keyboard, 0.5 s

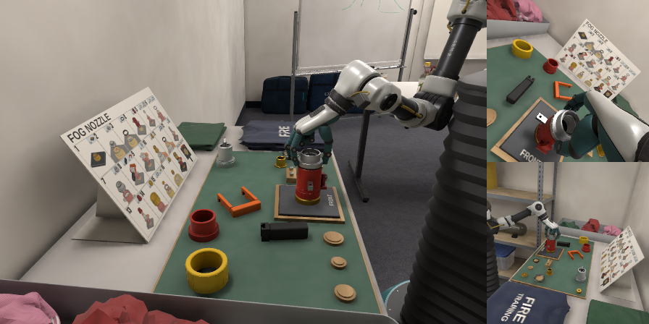R 161 345 761, 0 100 -1, -100 0 3, 56, tips 15 9 124, 24 80 125, 7 81 125, -10 41 57, -22 41 51. Base. Camera 490, -1 42 91, 100 2 0

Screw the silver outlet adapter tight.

> d1 f1 w1 e46 x16 thumb 2 19 -6 index -1 -10 -2 middle -1 -9 -3 ring 0 1 0
